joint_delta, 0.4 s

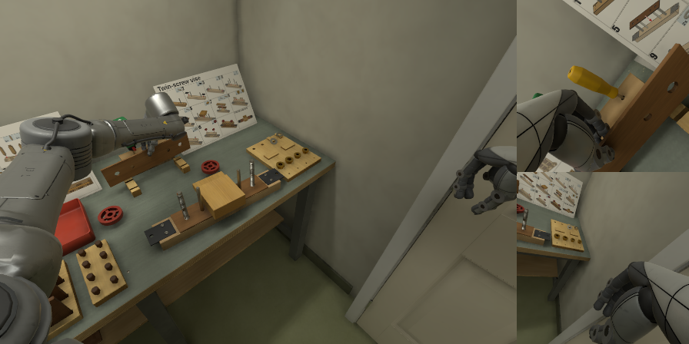R joints 57 77 -47 135 65 -71 54, 574 -239 1120, 0 0 -100, 94 35 0, 21, tips 15 32 135, 25 69 136, 6 69 135, -11 44 71. L joints 61 60 -79 55 52 -74 75, 697 668 918, -30 17 -94, -49 -87 0, 1, tips 17 -40 134, 26 -58 135, 7 -57 136, -11 -45 61. Torso joints 766. Base. Head 20 41. Camera 135 30 1472, 70 26 -66, 34 -94 0

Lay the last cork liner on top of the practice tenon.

R499500500500499500500499t500499500i500500500r500500500 L560555500563529438475499t501486496i499506498m499508496r500498499 B500500500 E499500
